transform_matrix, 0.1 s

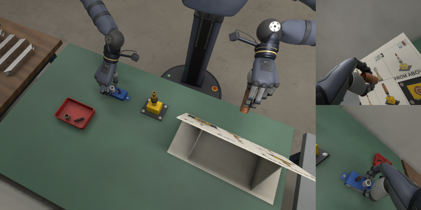R 516 -300 40, 0 0 -100, 99 -17 0, 30, tips 15 24 125, 23 69 125, 6 70 125, -10 40 66, -21 39 59. L 519 219 244, 47 6 -88, -87 -12 -47, 20, tips 15 -27 124, 23 -63 125, 6 -61 124, -10 -43 56, -22 -42 51. Camera 909 49 830, -43 -15 -89, -33 94 0
right matrix: 0.169 0.986 0.000 0.516 0.986 -0.169 0.000 -0.300 0.000 0.000 -1.000 0.040; gripper: 0.030; thumb: 0.015 0.024 0.125; index: 0.023 0.069 0.125; middle: 0.006 0.070 0.125; ring: -0.010 0.040 0.066; little: -0.021 0.039 0.059
left matrix: 0.133 -0.873 0.469 0.519 -0.991 -0.119 0.060 0.219 0.003 -0.473 -0.881 0.244; gripper: 0.020; thumb: 0.015 -0.027 0.124; index: 0.023 -0.063 0.125; middle: 0.006 -0.061 0.124; ring: -0.010 -0.043 0.056; little: -0.022 -0.042 0.051

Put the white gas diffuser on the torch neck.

right matrix: 0.168 0.986 0.000 0.516 0.986 -0.168 0.000 -0.299 0.000 0.000 -1.000 0.040; gripper: 0.028; thumb: 0.015 0.027 0.124; index: 0.023 0.067 0.125; middle: 0.006 0.068 0.125
left gripper: 0.005; thumb: 0.017 -0.045 0.119; index: 0.022 -0.052 0.122; middle: 0.006 -0.054 0.121; ring: -0.010 -0.042 0.056; little: -0.021 -0.041 0.052
